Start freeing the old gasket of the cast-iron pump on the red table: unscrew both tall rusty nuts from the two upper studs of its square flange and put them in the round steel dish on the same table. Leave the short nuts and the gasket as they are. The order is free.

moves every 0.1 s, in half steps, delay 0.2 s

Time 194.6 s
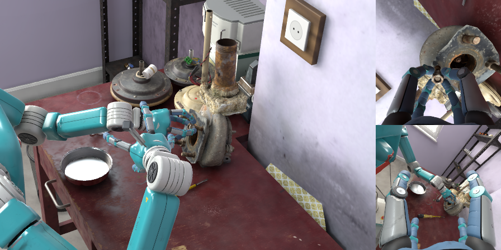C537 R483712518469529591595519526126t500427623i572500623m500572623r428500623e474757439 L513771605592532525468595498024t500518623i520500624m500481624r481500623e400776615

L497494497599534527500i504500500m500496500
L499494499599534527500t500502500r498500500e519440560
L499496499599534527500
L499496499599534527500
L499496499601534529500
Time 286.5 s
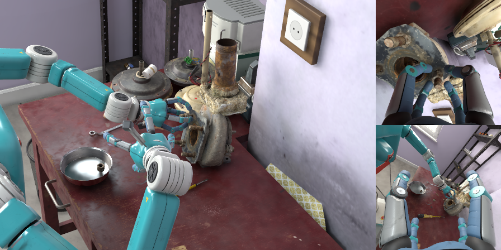C537 R483712518469529591595519526126t500427623i572500623m500572623r428500623e474757439 L510778625592530526473501596036t500525623i525500623m500475623r475500623e401746649

L500496497601532529500
L499496499599532527500
L499498499601532529500
L499498499601532529500e527432473
L498496496601532529500t500496500i495500500m500505500r504500500
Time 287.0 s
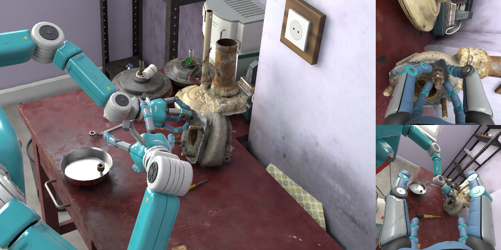C537 R483712518469529591595519526126t500427623i572500623m500572623r428500623e474757439 L510778625592530525508423564036t500525623i525500623m500475623r475500623e407727647

L498496496599532527500t500495500r505500500
L499500499592530526500t500495500i494500500m500506500r505500500
L500498500558518517500t500495500i494500500m500506500r505500500
Lt500495500i494500500m500506500r505500500
Lt500495500i494500500m500506500r505500500
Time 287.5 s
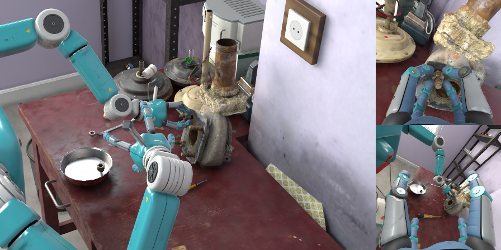C537 R483712517469529591595519526126t500427623i572500623m500572623r428500623e474757439 L510778625592530525535408483024t500519623i519500624m500481624r480500623e413713638

Lt500500499i494500500m500501500r505500500
L499498499491496498500t500500499i499500499m500500499r505500500
L499498499457486488500t500498499i497500498m500503498r502500499e492518515
L499498499421474477500t500493498i490500495m500511496r506500497
L497496500404468472500t500489496i483500492m500516493r512500493
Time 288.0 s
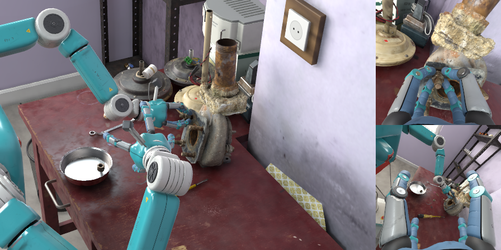C537 R483712517469529591595519526126t500427623i572500623m500572623r428500623e474757439 L510778625592531525530405505021t500517623i517500624m500483624r485500624e413714639

L497496500399468471500t500488495i481500490m500517492r515500492
L497498500399468471500t500488494i480500490m500518491r516500491
L497498500399468471500r516500491e476564521
L497498500399468471500
L497498500402468471500i481500490
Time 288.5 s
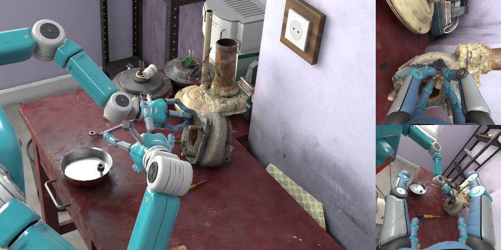C537 R483712518469529591595519526126t500427623i572500623m500572623r428500623e474757439 L510778625592531525497442582017t500515623i515500624m500485623r486500623e406731648

L497498500399468471500
L497498500399468471500e477566496
L497498500401468473500
L497498500401468473500
L497498500399466471500
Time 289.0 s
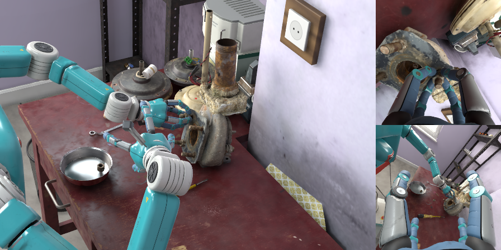C537 R483712517469529591595519526126t500427623i572500623m500572623r428500623e474757439 L510778625592531525464536586017t500515623i515500624m500485624r486500623e399750648

L497498500399466471500e481568467
L497498500401466470500
L499500499401466470500
L499498499401468473500e489558450
L499498499401468473500
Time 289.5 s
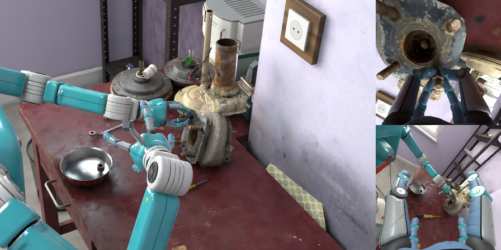C537 R483712517469529591595519526126t500427623i572500623m500572623r428500623e474757439 L510777625592530525468594504017t500515623i515500624m500485624r486500623e394769638

L499498499401468473500
L497498497401466473500e493542430
L498498496399466471500
L498498496399466471500t500491496i485500493m500513494r513500494
L498498496399466471500t500497499i495500498m500505498r504500498
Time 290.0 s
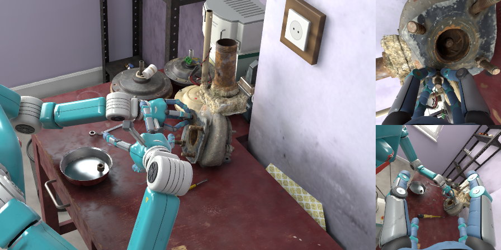C537 R483712517469529591595519526126t500427623i572500623m500572623r428500623e474757439 L510777625592531525503558419017t500515623i515500624m500485624r486500623e393781620

L498498496417472476500t500501500i501500500m500499500r499500500e505512432
L500498497486496495500t500502500i502500500m500498500r498500500
L499496499560520517500t500503500i502500500m500497500r496500500
L500494500595532526500t500504500i502500499m500496500r495500500
L500494497602534527500t500508499i508500498m500492499r492500500e499472585
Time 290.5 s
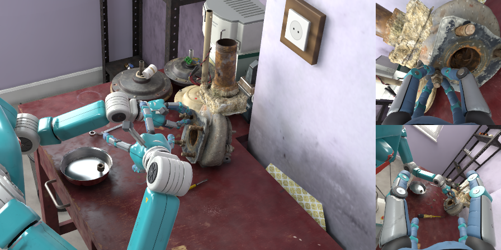C537 R483712518469529591595519526126t500427623i572500623m500572623r428500623e474757439 L510777625592531525517528406022t500518624i519500625m500483624r484500623e393784612

L500494497602534527500t500505499i507500498r493500500
L499494499601534529500t500503500i505500499
L499496499601532529500i501500500m500498500
L499496499601532529500e511446566
L500496500598534529500
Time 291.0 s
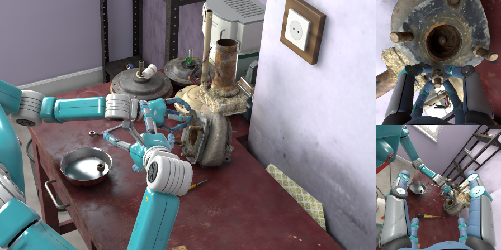C537 R483712518469529591595519526126t500427623i572500623m500572623r428500623e474757439 L510777625592530526474595482036t500525623i525500623m500475623r476500623e393774632

L500496500598534529500
L499496499601534529500
L499496499601532529500e519430536
L499496499599532527500
L500496500599532527500
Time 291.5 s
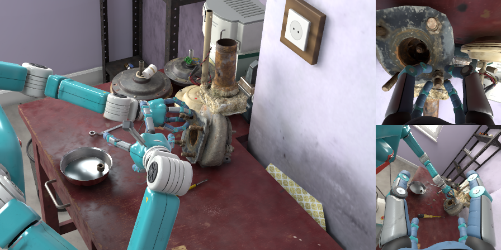C537 R483712518469529591595519526126t500427623i572500623m500572623r428500623e474757439 L510778625592531525460564566036t500525623i525500623m500475623r475500623e397757646

L499498499598532529500e523426513
L499496499601532529500
L499496499601532529500
L499498499601532529500
L499496499601532529500e523430489
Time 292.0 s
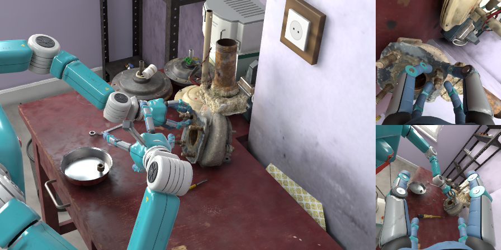C537 R483712518469529591595519526126t500427623i572500623m500572623r428500623e474757439 L510778625592530526487462592036t500525623i525500623m500475623r475500623e403738649

L500498497599532530500
L498498496601532529500
L497498497599532527500t500496500i496500500m500504500r504500500e525436469
L499498499601532529500t500495500i495500500m500505500r505500500
L500496497592530526500t500495500i495500500m500505500
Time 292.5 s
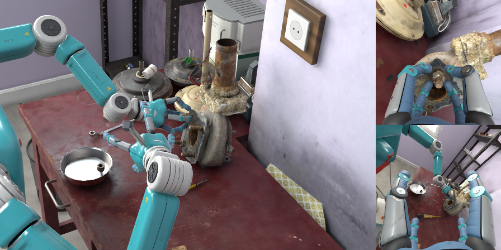C537 R483712518469529591595519526126t500427623i572500623m500572623r428500623e474757439 L510778625592530525523407528035t500524623i524500623m500476623r476500623e410719643

L499496499556518515500t500495500i495500500m500505500r505500500
L497498500519506506500t500495500i495500500m500505500r505500500
Lt500495500i495500500m500505500r505500500
Li495500500m500505500r505500500
L499496499491496498500t500500499i499500500m500505500r500500499
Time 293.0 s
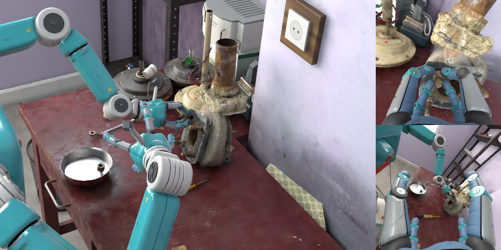C537 R483712518469529591595519526126t500427623i572500623m500572623r428500623e474757439 L510778625592531525536408482020t500516624i518500624m500483623r483500623e414712638

L499498499457486488500t500498499i497500499m500502499r502500499
L500498500418474477500t500493497i491500496m500507496r508500496
L500496500404468472500t500489495i485500492m500513493r514500494e475554537
L499496501401468473500t500486494i481500490m500517491r517500492
L497496500399468471500
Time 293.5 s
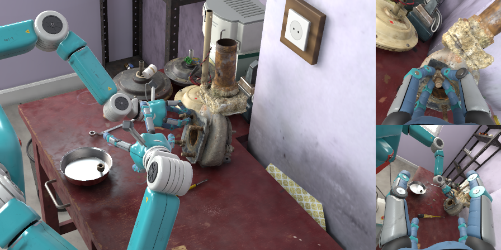C537 R483712518469529591595519526126t500427623i572500623m500572623r428500623e474757439 L510778625592531525521409535017t500515623i516500623m500485623r485500623e410721644

L497498500399466471500i483500491e473566521
L497498500399468471500
L497498500399468471500t500488493
L497498500399468471500e476568503
L497498500399466471500
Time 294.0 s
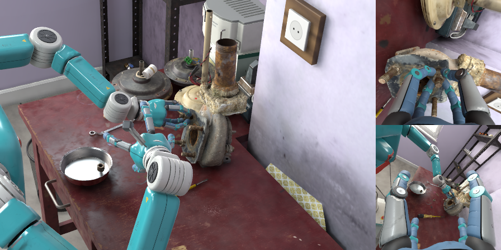C537 R483712517469529591595519526126t500427623i572500623m500572623r428500623e474757439 L510778625592531525481478596016t500515624i516500623m500485623r485500623e403739649

L497498500399466471500
L497498500402468471500e481566483
L497498500399468471500
L499498499399468471500
L499498499401468473500
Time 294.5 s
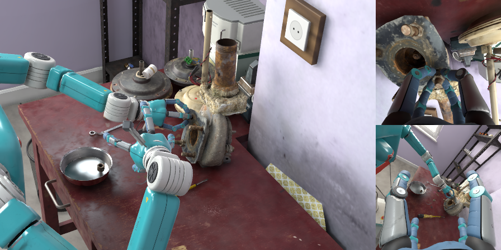C537 R483712517469529591595519526126t500427623i572500623m500572623r428500623e474757439 L510777625592531525460576552016t500515623i516500623m500485623r485500623e397758646

L499498499401468473500e486562455
L499498499402466471500
L499498499399466471500
L498498496399468471500e491548435
L498498496401468470500
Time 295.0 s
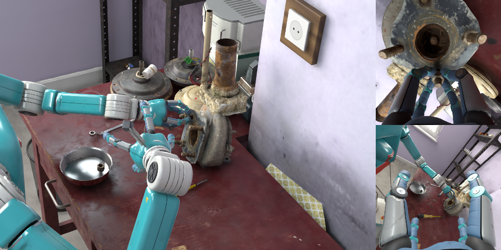C537 R483712517469529591595519526126t500427623i572500623m500572623r428500623e474757439 L510777625592531525479591465016t500515623i516500623m500485623r485500623e393775632

L500498497402466471500
L500498497401466473500t500491496i487500494m500513493r511500495
L498496496399468471500t500497499i495500498m500505498r504500498e503520422
L498498496415472475500t500501500i501500500m500499500r499500500
L500498497486494495500t500502500i502500500m500498500r498500500
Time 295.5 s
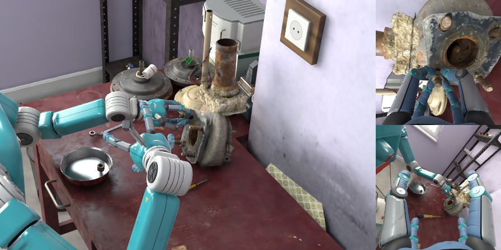C537 R483712518469529591595519526126t500427623i572500623m500572623r428500623e474757439 L510777625592531525522514403018t500515624i517500624m500485623r485500623e393784611

L500496497560520517500t500503500i503500500m500497500r497500500
L500494500595532526500t500504500i503500499m500497499r495500500e497482584
L500494500603534529500t500507500i507500499m500492500r492500500
L499496499601534529500i505500500m500493500
L499496499601534529500t500504500m500495500e504458576
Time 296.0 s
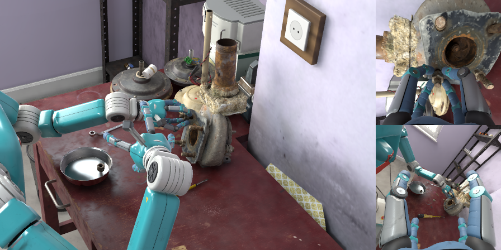C537 R483712518469529591595519526126t500427623i572500623m500572623r428500623e474757439 L510777625592530526496571429030t500522623i523500623m500478623r479500623e393781621

L499496501599534527500i501500500
L499496501599532527500
L499496499599532527500e513440557
L499496499601532529500
L500496500598532529500
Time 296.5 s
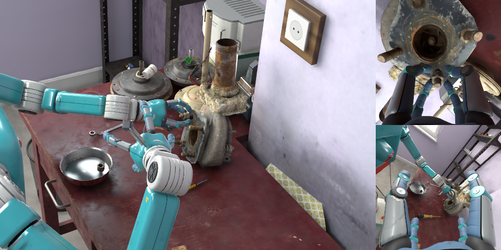C537 R483712517469529591595519526126t500427623i572500623m500572623r428500623e474757439 L510777625592530526464591522036t500524623i525500623m500475623r475500623e395767639

L500496500598532529500
L499496499601532529500e520426532
L499496499601532529500
L499496499599532530500
L499498499599534530500
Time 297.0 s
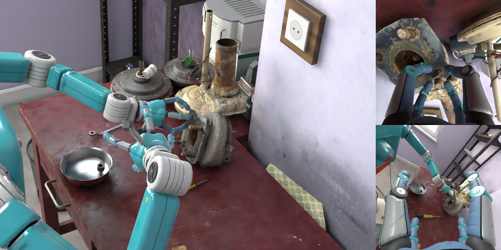C537 R483712518469529591595519526126t500427623i572500623m500572623r428500623e474757439 L510777625592530526465530589036t500524623i525500623m500475623r475500623e400749649

L499498499601534529500e524428500
L499498499599532527500
L499496499599532527500
L500498497598532529500
L498496496601532529500e527430473
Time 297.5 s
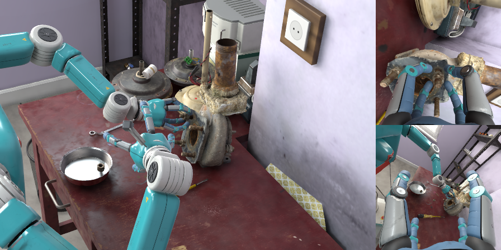C537 R483712518469529591595519526126t500427623i572500623m500572623r428500623e474757439 L509778625592530525500437577036t500524623i525500623m500475623r475500623e406730648

L498496496601532529500t500495500i496500500m500504500r504500500
L500498497601532529500t500494500i495500500m500505500r505500500
L499500499592528526500t500494500i495500500m500505500r505500500
L497496500556518515500t500494500i495500500m500505500r505500500
L499496499520506505500t500494500i495500500m500505500r505500500
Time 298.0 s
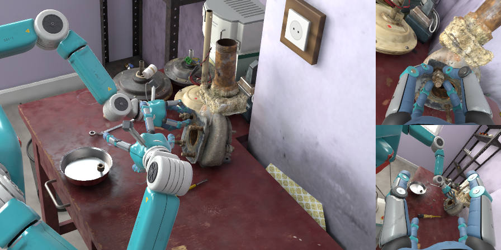C537 R483712518469529591595519526126t500427623i572500623m500572623r428500623e474757439 L509778625592531525534406491027t500519624i521500623m500479623r479500623e413714639

Lt500494500i495500500m500505500r505500500
Lt500500499i494500500m500501500r505500500
L499498499491498498500i499500500r505500500
L499498501456486490500e488516519
L499498501420474479500t500492497i492500496m500508497r506500497
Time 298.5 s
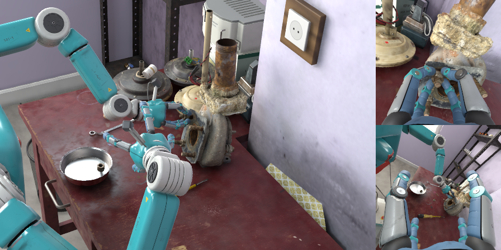C537 R483712517469529591595519526126t500427623i572500623m500572623r428500623e474757439 L509778625592530525534407488022t500517624i517500624m500482624r485500624e413713639

L499498501401468473500t500487495i485500492m500514493r511500493
L497498503399468471500i484500492r512500492
L496498502399468471500t500488495i484500492m500514494r515500492e475562528
L496498502399468471500t500487494i483500491m500515492r516500491
L496498502399468471500i483500491m500516492r517500491
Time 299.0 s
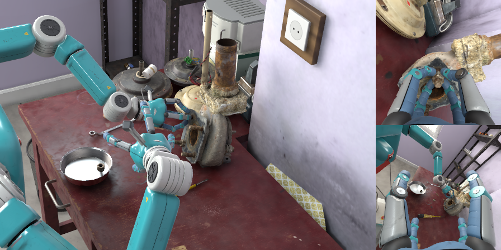C537 R483712518469529591595519526126t500427623i572500623m500572623r428500623e474757439 L510778625592531525505428569017t500515623i515500623m500484623r485500623e407727647

L496498502399468471500
L497498500399466471500e476568503
L497500500399466471500
L497500500399468471500
L497500500399468471500
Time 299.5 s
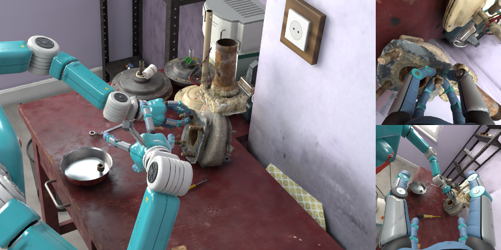C537 R483712517469529591595519526126t500427623i572500623m500572623r428500623e474757439 L510777625592531525469517593017t500514623i515500623m500484623r485500623e400746649

L497500500399468471500e479568476
L497500500398466473500
L496500499398466473500
L497500497399466471500
L497500497402468471500e487560448
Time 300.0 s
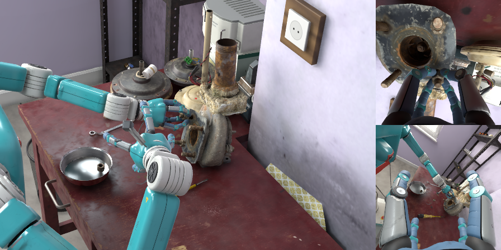C537 R483712517469529591595519526126t500427623i572500623m500572623r428500623e474757439 L510777625592531525465592514017t500514623i515500623m500484623r486500623e395765641

L497500497401468473500
L497498497399466471500
L497498497401466473500
L497498497399466471500e497536425
L498498496399466471500t500491496i487500494m500513494r513500493
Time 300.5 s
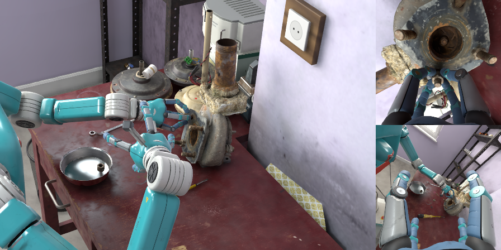C537 R483712517469529591595519526126t500427623i572500623m500572623r428500623e474757439 L510777625592531525498566425017t500514624i515500623m500484623r486500623e392780624

L498498496399466471500t500497499i495500498m500504498r505500498
L498498496414472476500t500501500i501500500m500499500r499500500
L499498499487496496500t500502500i502500500m500498500r498500500
L500496500560520517500t500503500i502500500m500497500r497500500e497492554
L499494501595532526500t500504499i503500499m500496500r495500500
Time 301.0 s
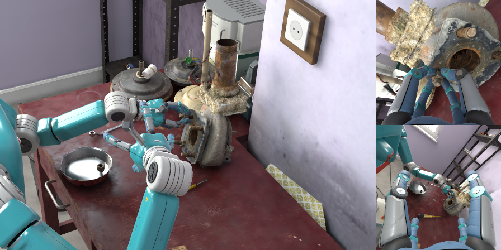C537 R483712517469529591595519526126t500427623i572500623m500572623r428500623e474757439 L509777625592531525520519404022t500517624i518500624m500482623r484500623e393784608

L499494499602534527500t500509499i507500499m500492500r492500500
L500496497602534527500t500507499m500495500r493500500e500464581
L499496499601534529500t500504500i504500500
L499496501599534527500m500499500
L499496499599534527500
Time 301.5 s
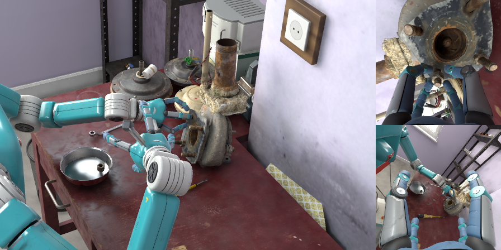C537 R483712518469529591595519526126t500427623i572500623m500572623r428500623e474757439 L509777625592531525484587453036t500525623i524500623m500476623r477500623e393776630

L499496499599532527500e514440559
L500496500599532527500
L500496500598532529500
L499496499601532529500
L499496499599532527500e520428529
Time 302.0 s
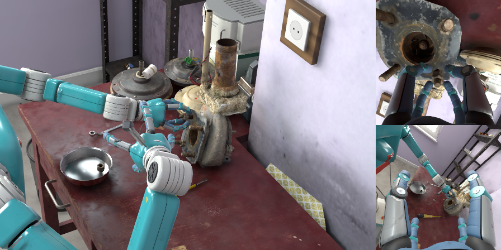C537 R483712518469529591595519526126t500427623i572500623m500572623r428500623e474757439 L509777625592530525461577550036t500525623i525500623m500476623r476500623e396760645

L499496499598534529500
L499496499599532530500
L499498499601532529500
L499496499601534529500e524428500
L499498499599532527500
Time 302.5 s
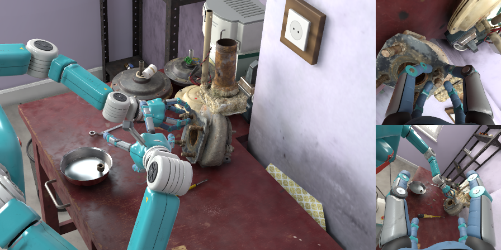C537 R483712518469529591595519526126t500427623i572500623m500572623r428500623e474757439 L509778625592531525480481596036t500525623i525500623m500476623r476500623e402741650

L500496497599532527500
L500498497601532529500e530432479
L499496499601532529500
L499498499601532529500t500495500i496500500m500504500r504500500
L497498497601532529500i495500500m500505500r505500500
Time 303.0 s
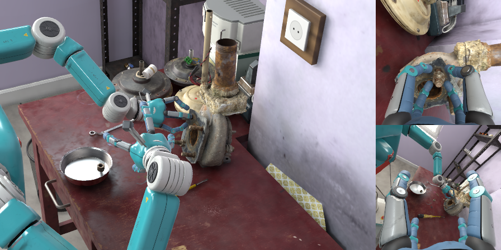C537 R483712518469529591595519526126t500427623i572500623m500572623r428500623e474757439 L509778625592530525516413547036t500525623i525500623m500476623r476500623e409723646

L497498497592530526500t500494500i495500500m500505500r505500500e526444456
L499496499558518517500t500495500i495500500m500505500r505500500
L500496500t500495500i495500500m500505500r505500500
L499502499501500501500t500495500i495500500m500505500r505500500
L499498499i494500500m500505500r505500500
